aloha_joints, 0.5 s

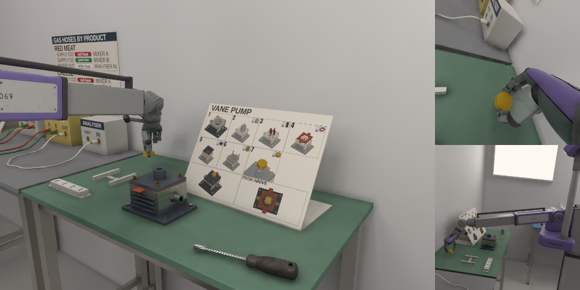R joints -25 82 299 26 -53 -46, 792 433 885, 0 1 -100, 49 87 1, 37, tips 15 19 122, 24 71 123, 6 71 123, -8 29 66, -17 30 58. Torso joints 700. Base. Camera 104 -678 1235, 67 70 -25, 72 -69 -1
[-0.437, 1.424, 0.299, 0.461, -0.920, -0.803, 0.40, 0.015, 0.019, 0.122, 0.024, 0.071, 0.123, 0.006, 0.071, 0.123, -0.008, 0.029, 0.066, -0.017, 0.030, 0.058, 0.700, 0.000, 0.000, 0.000]

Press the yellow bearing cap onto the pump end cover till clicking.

[-0.391, 1.534, 0.246, 0.424, -1.053, -0.776, 0.24, 0.016, 0.030, 0.120, 0.023, 0.066, 0.122, 0.006, 0.065, 0.121, -0.008, 0.029, 0.064, -0.016, 0.030, 0.058, 0.699, 0.000, 0.000, 0.000]
